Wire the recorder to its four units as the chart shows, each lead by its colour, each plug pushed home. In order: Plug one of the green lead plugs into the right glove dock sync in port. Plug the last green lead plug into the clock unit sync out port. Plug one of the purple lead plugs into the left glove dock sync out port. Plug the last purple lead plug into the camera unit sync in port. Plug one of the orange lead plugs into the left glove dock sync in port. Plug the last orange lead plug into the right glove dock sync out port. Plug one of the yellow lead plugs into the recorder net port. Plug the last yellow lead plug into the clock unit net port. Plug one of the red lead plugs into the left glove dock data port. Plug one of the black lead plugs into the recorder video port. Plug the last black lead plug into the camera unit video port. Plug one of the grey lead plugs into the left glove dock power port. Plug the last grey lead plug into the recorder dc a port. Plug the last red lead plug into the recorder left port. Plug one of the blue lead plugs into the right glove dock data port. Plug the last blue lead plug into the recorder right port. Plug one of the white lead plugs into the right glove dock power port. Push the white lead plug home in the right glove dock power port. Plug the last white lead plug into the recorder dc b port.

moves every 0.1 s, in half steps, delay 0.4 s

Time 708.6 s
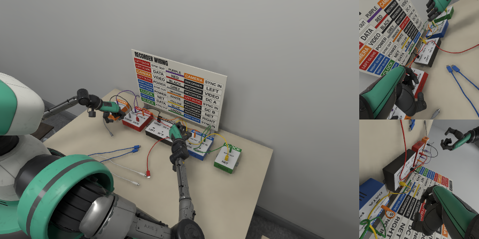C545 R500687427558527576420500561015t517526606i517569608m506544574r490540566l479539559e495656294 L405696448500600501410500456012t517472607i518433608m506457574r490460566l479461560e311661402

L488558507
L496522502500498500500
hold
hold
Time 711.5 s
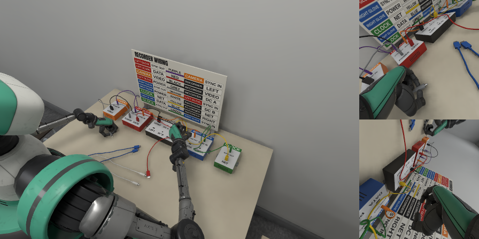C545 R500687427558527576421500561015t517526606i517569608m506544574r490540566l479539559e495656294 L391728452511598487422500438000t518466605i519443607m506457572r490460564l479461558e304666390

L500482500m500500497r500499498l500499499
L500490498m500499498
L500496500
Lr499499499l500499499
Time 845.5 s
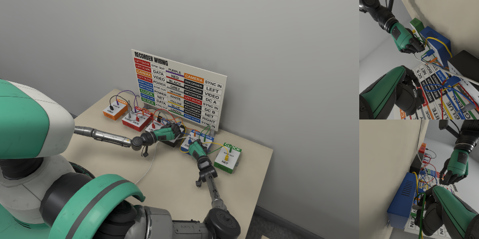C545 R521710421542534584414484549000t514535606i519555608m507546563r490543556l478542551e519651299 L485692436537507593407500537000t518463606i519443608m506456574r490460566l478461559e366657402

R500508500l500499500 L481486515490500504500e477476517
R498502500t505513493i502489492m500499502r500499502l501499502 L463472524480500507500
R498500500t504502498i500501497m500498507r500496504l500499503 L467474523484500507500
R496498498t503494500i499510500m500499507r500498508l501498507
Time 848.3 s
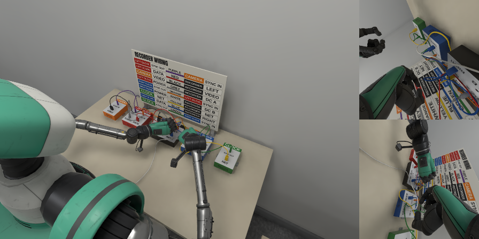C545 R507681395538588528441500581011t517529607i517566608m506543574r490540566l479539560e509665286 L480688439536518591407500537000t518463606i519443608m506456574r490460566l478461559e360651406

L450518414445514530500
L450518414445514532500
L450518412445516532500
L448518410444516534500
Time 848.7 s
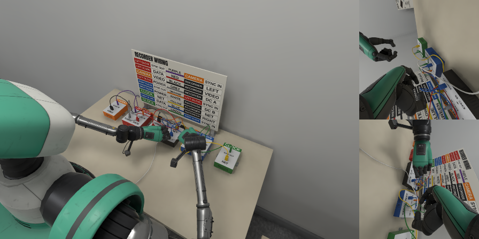C545 R507680396538588528441500581011t517529607i517566608m506543574r490540566l479539560e509665286 L469694421538555574411500546013t518472607i518433608m506456574r490460566l478461559e351636412

L448520412446516536500e535404516
L450524416450514538500e546428510
L452528418452512538500e532472505
L452538416452512538500
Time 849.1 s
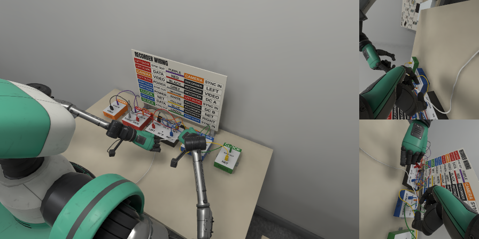C545 R507680396538588528441500581011t517529607i517566608m506543574r490540566l479539560e509665286 L458698402529585544417500555013t518473606i518433608m506456574r490460566l478461559e351621416

L452548416452514536500
L461562432461512528500
L474570451473508521500
L487552475487504511500
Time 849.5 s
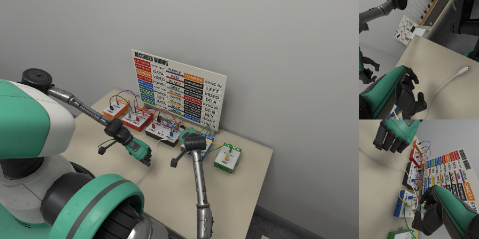C545 R507680395538588528441500581011t517529607i517566608m506543574r490540566l479539560e509665286 L448703386511598515421499562013t518473606i518433608m506456574r490460566l478461559e356613417

hold
L500502500
L498498500500500500500
L498502498
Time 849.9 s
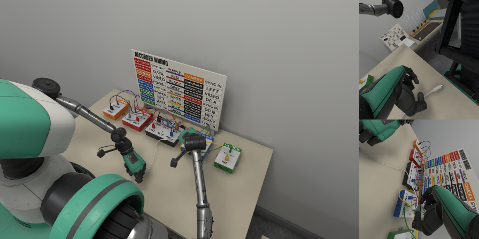C545 R507680396538588528441500581011t517529607i517566608m506543574r490540566l479539560e509665286 L439717371489599488427500568013t518473606i518433608m506456574r490460566l478461559e361626416

L488520489e502504498
L475544481e500514496
L473550481e498520496
L481542485
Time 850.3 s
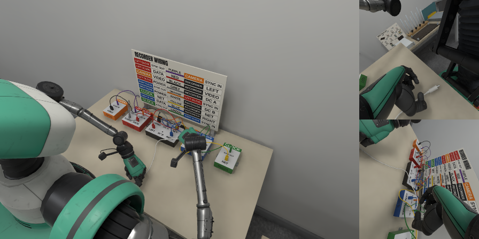C545 R507680396538588528441500581011t517529607i517566608m506543574r490540566l479539560e509665286 L439718371488599488427500568013t518473606i518433608m506456574r490460566l478461559e361626416

R500498500 L490530492
L496520498
L500512500
hold
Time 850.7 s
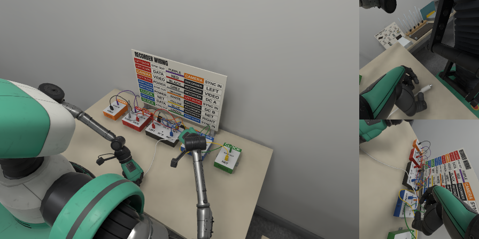C545 R507681395538588528441500581011t517529607i517566608m506543574r490540566l479539560e509665286 L435725368488599488427500568013t518473606i518433608m506456574r490460566l478461559e361629415

Li499500500
hold
Lt500498501i500502501
Lt500495501i501504501
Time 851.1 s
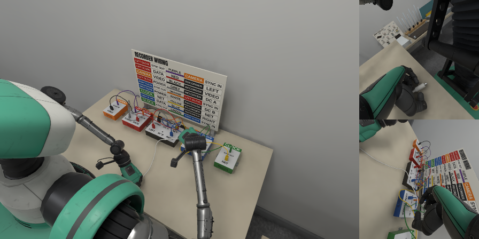C545 R507680395538588528441500581011t517529607i517566608m506543574r490540566l479539560e509665286 L434729367488599488427500568013t518473606i518433607m506456574r490460566l478461559e361632415

hold
Li500505500
Li500505500
Li500505500
Lt499498500i500505500
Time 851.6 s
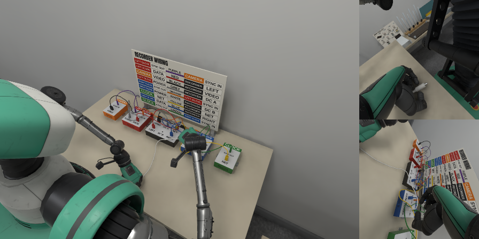C545 R507680395538588528441500581011t517529607i517566608m506543574r490540566l479539560e509665286 L434729367489599488427500568009t518471606i518436608m506456574r490460566l478461559e361632415

Lt499497500i500504500
Lt499496500i500502500
L498500500t500499499i500501499m500500499r500500499
L498494500t501497498i501504498m500500497r500500497l501500498
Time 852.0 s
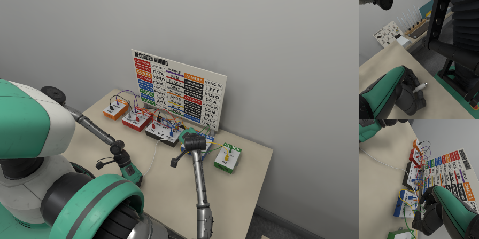C545 R507680395538588528441500581011t517529607i517566608m506543574r490540566l479539560e509665286 L434729367488599488427500568004t518468606i518442607m506456574r490460566l478461559e361632415

L498488500t501495497i501506496
L500480498i501506497m500500497r500500497l501500497
L500478498t500496499i501505499m500500497r500500497
L500478500t500499500i501503500m500500497r500500497l500500498
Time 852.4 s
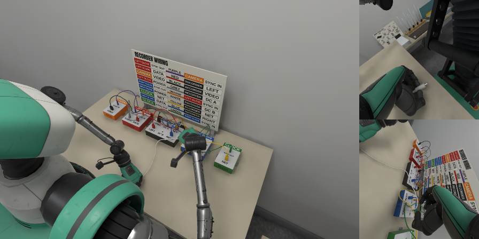C545 R507680396538588528441500581011t517529607i517566608m506543574r490540566l479539560e509665286 L434729367488599488427500568002t518467606i519443607m507456573r490460565l479461559e361631415

L500476502m500500497r500500497l500500498
L500476500t500498499i500503498m500500497l500500498
L500484500r500499498l500499498
hold
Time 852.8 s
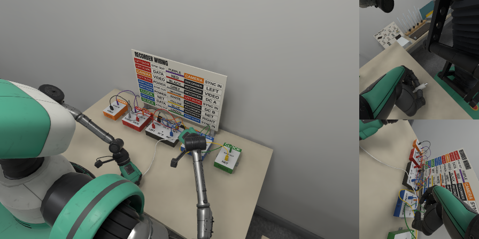C545 R507680396538588528441500581011t517529607i517566608m506543574r490540566l479539560e509665286 L434725367488599488427500568001t518466606i519444608m507456570r490460562l479460556e360630415

hold
hold
L507452518506498494500t500497498i501504498r500499500e490460506
L516408541515496487500t500496498i501505498m500499498r500499499l500499499e472426509
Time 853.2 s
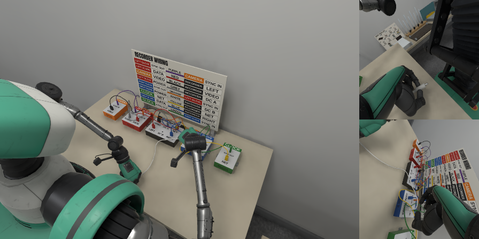C545 R507680396538588528441500581011t517529607i517566608m506543574r490540566l479539560e509665286 L434722367488599488427500568001t518466606i519443608m507456566r490459559l478459553e359627416

L527400569527494477500i501505497r500499498l500499498
L532428587535494472500t501495498i501506497m500499498
L542450604541492468500t501493497i501507496m500500498r499499498
R498500504502498496500 L543464610544490466500t501494497i501506497
R493510526515494483500 L545472612546490464500t501496498i501505498l500500499
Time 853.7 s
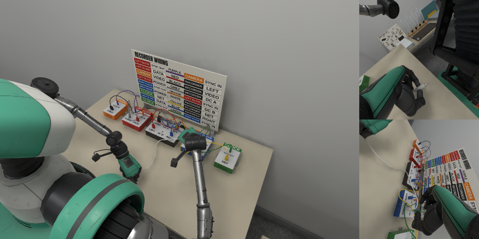C545 R507680396538588528441500581011t517529607i517566608m506543574r490540566l479539560e509665286 L436713371493599492426500567001t518466606i519444608m507456566r490459559l478459553e356620417

R488520550527488467500 L545476614546492464500t501494497i501506497r500499499
R483524561536484458500 L545480616548492464500t501493497
R481524563540484456500 L543484618550490464500t501492496i502508495
R481526563542484458500 L545484618550490466500t501491496i502509495
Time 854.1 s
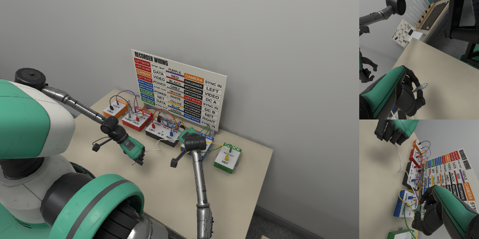C545 R507680396540587529440500580011t517529607i517566608m506543574r490540566l479539560e508666286 L446700394517596523422500562001t518466606i519444607m507455563r490458556l478458551e348612416

R481526565542484460500 L545484618552490466500t501490495i502509494
R483528563544484460500 L547486618552490466500
R483528563546484460500 L543492616552488466500t501489495i501510495
R483528561546484462500 L539500608549490470500
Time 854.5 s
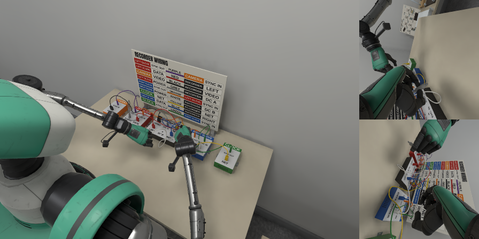C545 R505684410557563552432500574011t517529607i517566608m506543574r490540566l479539560e503670287 L456696419537577553418500558001t518466606i519444607m507455563r490457556l478458551e343624414

R483524557542486466500 L530512593543490476500
R486516535527490477500 L516514557527494485500
R493508514
L500502502t502491496i502509495
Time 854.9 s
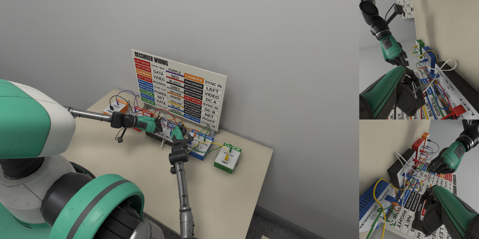C545 R503688424563527573425500566011t517529607i517566608m506543574r490540566l479539560e494676290 L467692443547544576415500552000t518465606i519445607m507455563r490457556l478458551e346646407

Lt501494498i501506497m500499499
Lt501495498i501505497
hold
hold
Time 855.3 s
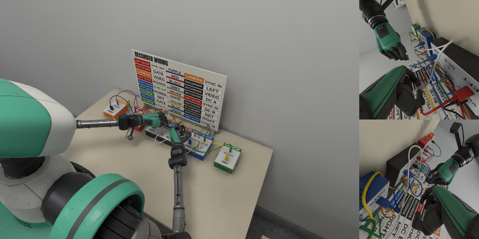C545 R501690430561507579421500561011t517529607i517566608m506543574r490540566l479539560e490678294 L470693453548528583413500550000t518465606i519445608m507455563r490457556l478458551e349656401

hold
hold
hold
hold
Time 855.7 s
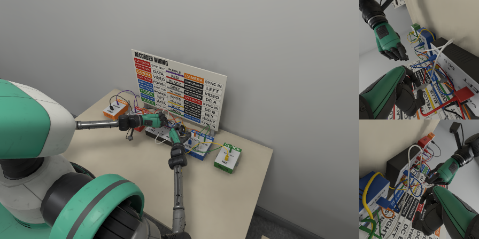C545 R501690430561507579421500561011t517529607i517566608m506543574r490540566l479539560e490678294 L470693453548528583413500550001t518466607i519444608m507454562r490457556l478458551e349657401

hold
hold
hold
hold
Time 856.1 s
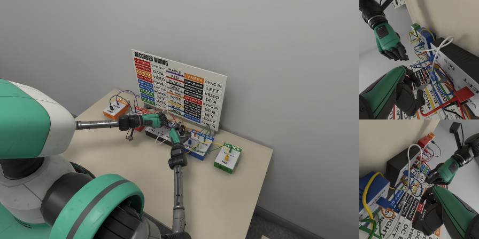C545 R501690430561507579421500561011t517529607i517566608m506543574r490540566l479539560e490678294 L470693453548528583413500550001t518466607i519444608m507454562r490457556l478458551e349657401

hold
hold
hold
hold
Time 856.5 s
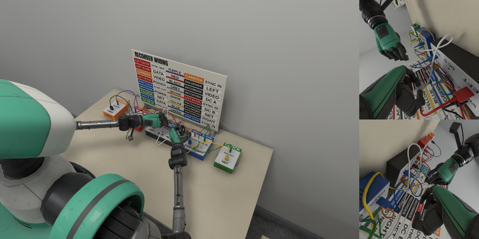C545 R501690430561507579421500561011t517529607i517566608m506543574r490540566l479539560e490678294 L470693453548528583413500550001t518466607i519444608m507454562r490457556l478458551e349657401

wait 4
L499528488504500496500
L497556480506500494500
L493574478504498494500
L495560488
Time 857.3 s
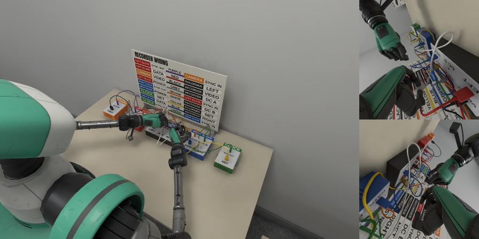C545 R501690430561507579421500561011t517529607i517566608m506543574r490540566l479539560e490678294 L470693453548528583413500550001t518466607i519444608m507454562r490457556l478458551e349657401

L496548492
L500534498
L500522498i500505498
L500514500t501494497
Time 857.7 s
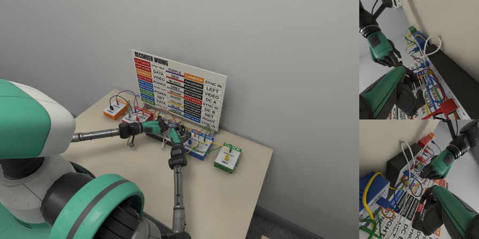C545 R501690430561507579421500561011t517529607i517566608m506543574r490540566l479539560e490678294 L470705449548524584413502549001t518466607i519444608m507454562r490457556l478458551e352670388

L498510498
L498512498
Li501506496
Lt502493497i502507496m500500501
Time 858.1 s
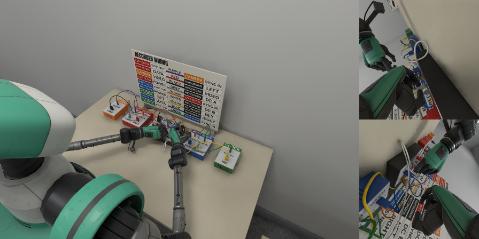C545 R501690430561507579421500561011t517529607i517566608m506543574r490540566l479539560e490678294 L470710449548523585413502549001t518466607i519444608m507454562r490457556l478458551e354673384

Lt502492496i502508495
Lt502491495i502509494
Lt502490495i501511493
Lt503487494i502513492
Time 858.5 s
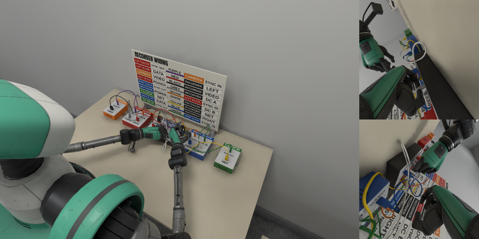C545 R501690430561507579421500561011t517529607i517566608m506543574r490540566l479539560e490678294 L469711449548523585413502549001t518465606i519444608m507454562r490457556l478458551e355674383

L496506498t503484491i502516488
L492510496t503483491i499518487
L494510496t504482490
L498512496
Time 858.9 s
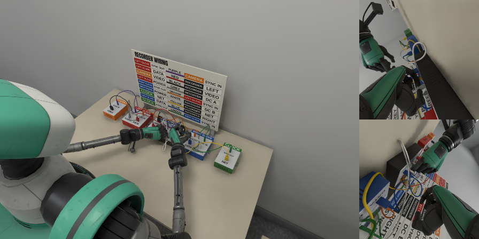C545 R501690430561507579421500561011t517529607i517566608m506543574r490540566l479539560e490678294 L470711449548523585413502549000t518465606i524444609m507454563r490457556l478458551e355674383

L498516498i504517488
L498520498
L498522498498500500500
R500500502 L498522498
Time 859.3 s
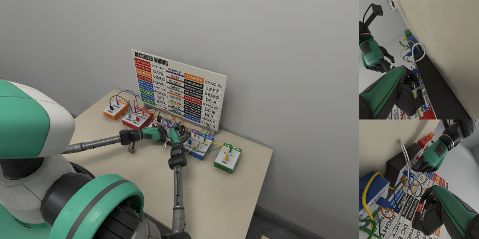C545 R500690430561507579421500561011t517529607i517566608m506543574r490540566l479539560e490678294 L469712448548523585413502549000t517464606i519445608m507454563r490457556l478458551e355675382

L498516500
hold
hold
R522474491492500508500 L498508500t505487493i503514491
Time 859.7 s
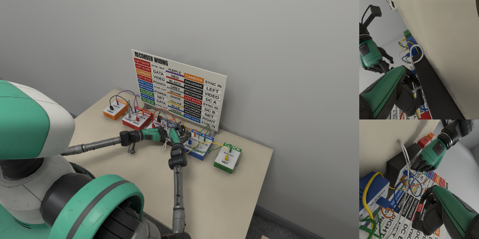C545 R500690430561507579421500561011t517529607i517566608m506543574r490540566l479539560e490678294 L469713448548523585413503549000t516464606i519444608m507454563r490457556l478458551e356676380

R543454482483500513500 L500502500t502495498i501505497
R555470474477500517500 L500500500t500501500i500499500
R551506472475498517500 L498498498t500501500
R535514481483498511500 L491484486500498500500t500502500i500498500
R516506493 L483460471500492502500t500503501i500498500
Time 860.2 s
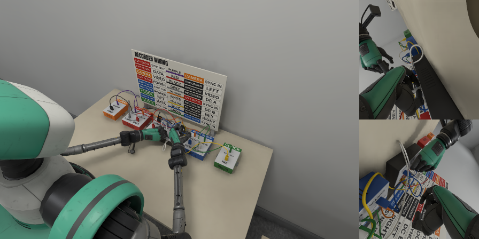C545 R501689429561510579421500561011t517529607i517566608m506543574r490540566l479539560e492677293 L469713448549523584413503549000t516464606i519444609m507454563r490457556l478458551e356676380

L480426463494478504500t500506501i499493499m500501502r500501501l500501501
L480404461486466505500t501506500i499492499m500501505r500501502
L480404459472466509500t501503499m500500506r500502506l500501504
L480420457459470514500t501501500m500500506r500501504l501501504
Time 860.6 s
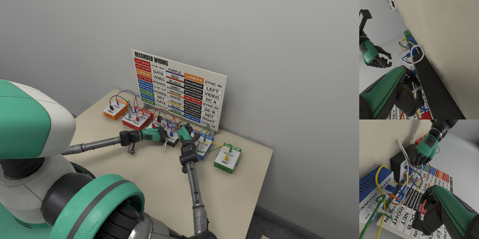C545 R511687424558527576421500561011t517529607i517566608m506543574r490540566l479539560e509665290 L468711446547524585412503548003t516466606i518442609m507454563r490457556l478458551e351675381

L480442459451478516500m500500505r500503505l501501506
L480460459445484514500m500501504r500502504
L478468459443488512500m500501503l501501504
L478468461442488509500r500500502l500500502
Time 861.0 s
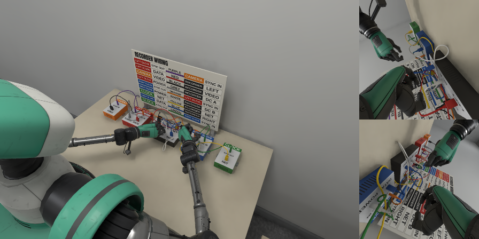C545 R511687424558527576421500561011t517529607i517566608m506543574r490540566l479539560e509665290 L463696440530534589405503531012t516472606i518435608m507455567r490458558l478459552e345668388

L480468461442488509500
L482470463446488508500r500499501l500500501
L489478478464492504500r500499501
L496490492r500499501
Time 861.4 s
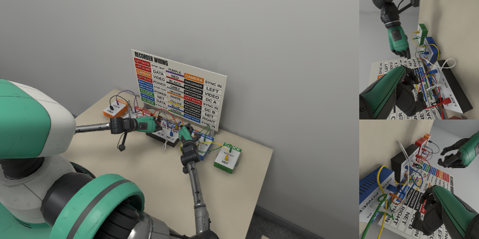C545 R511687424558527576421500561011t517529607i517566608m506543574r490540566l479539560e509665290 L457687430513569571401501517012t517472607i517434608m507456573r490461564l479461559e345659398

hold
hold
hold
hold
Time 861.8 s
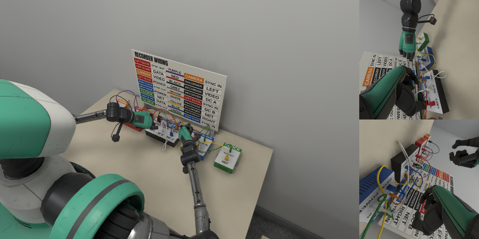C545 R512687424558527576421500561011t517529607i517566608m506543574r490540566l479539560e509665290 L454683423505587548400500510012t517472607i517434608m507456574r490460565l478461560e346657400

R540496496498504502500 L472502541514504499500
R578492491496506504500 L442506580528510497500
R592488492 L426508601536512496500
R576490493496502502500 L426510601538512496500
R546494496498502502500 L425510603538512494500
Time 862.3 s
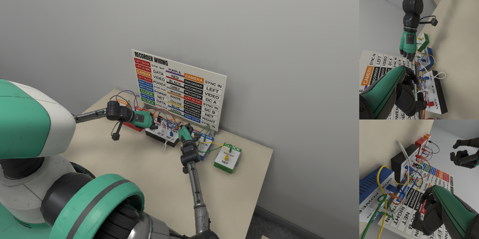C545 R514687424559528576421500561011t517529607i517566608m506543574r490540566l479539560e510664290 L452683426505587550401500510012t517472607i517434608m507456574r490460566l478461560e344656400

R518496497 L423508603536512494500
L424508601536512492500
L426508601536512492500
L428510601536514492500
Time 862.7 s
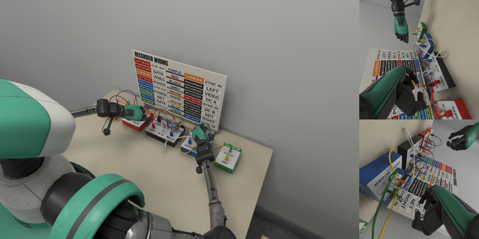C545 R530685422561531573423500564011t517529607i517566608m506543574r490540566l479539560e519654289 L438685447513571570402500519012t517472607i517434608m507456574r490460566l478461560e328648398

L430508601536512490500
L434508593534510489500
L442506580530508491500
L464500548518506495500
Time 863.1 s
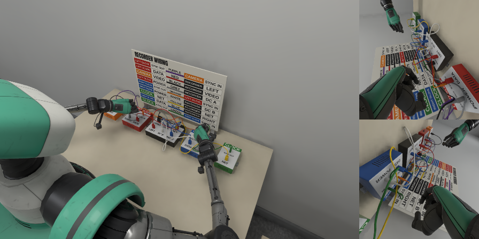C545 R530685422561531573423500564011t517529607i517566608m506543574r490540566l479539560e519653289 L424686469524550583404500528012t517472607i517434608m507456574r490460566l478461560e319640396

L487502515
hold
hold
R500500500
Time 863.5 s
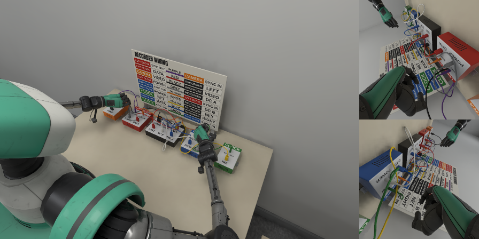C545 R530685422561531573423500564011t517529607i517566608m506543574r490540566l479539560e519654289 L412686485532531590406500533012t517472607i517434608m507456574r490460566l478461560e319632400

hold
hold
hold
hold
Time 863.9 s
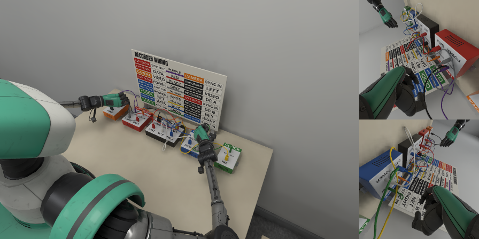C545 R530685422561531573423500564011t517529607i517566608m506543574r490540566l479539560e519654289 L412686485532531590406500533012t517472607i517434608m507456574r490460566l478461560e319632400

R478482459492500506500t499494500i499505500e502496460 L480480463492500502500t500506501i499495500
R456464418485500511500t499489500i499511499e507480424 L461462426484500505500t499511500i498489500
R446454400483500511500t498485505i498516505e512464412 L450452410482500507500t498514505i498485506
R450458408485500511500t498485510i498515510 L454456414482500507500t498514509i499488509
R461470428488500509500 L463468434486500505500
R476482455492500508500t499494506 L478482461490500504500t499505505i500495505
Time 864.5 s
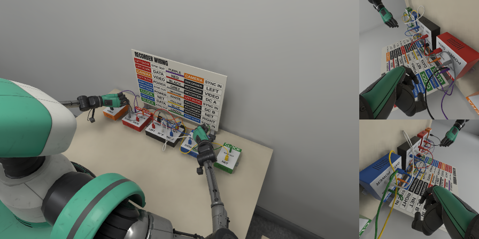C545 R525683415559537572423500564019t517524607i517571608m506544574r490540566l479539560e519652282 L409683479531536588406500533019t517477607i517429608m507456574r490460566l478461560e313627396

R487490475494500504500t498498502 L489490478492500502500t500502502
R489492481496500504500t499499501 L491490484t500501501
R489490479496500504500t501500500 L491488482494502500500
R487490477496500504500e505482484 L491488480494502502500e489494483
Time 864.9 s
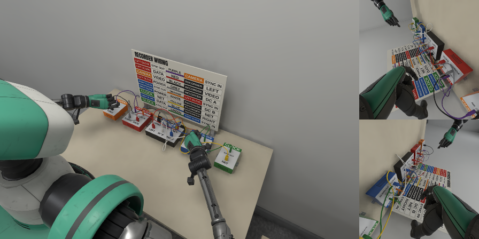C545 R517677400557546569423500564040t515509616i515586618m506544574r490540566l479539560e521645271 L401676465529545584406500533038t515490616i516417617m507456574r490460566l478461560e305618389

R493490484 L493488488e493498486
Le496512492
hold
hold
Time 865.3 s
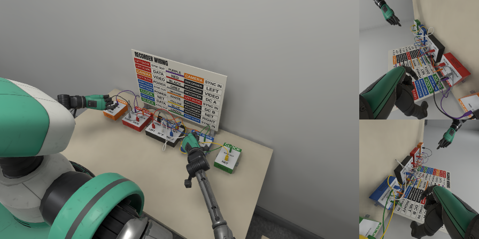C545 R515673396555549567423500564042t515508617i515586618m506544574r490540566l479539560e522639266 L399673461530547583406501533041t515492617i515414618m507456574r490460566l478461560e302613385

L498498500
hold
hold
L500500500
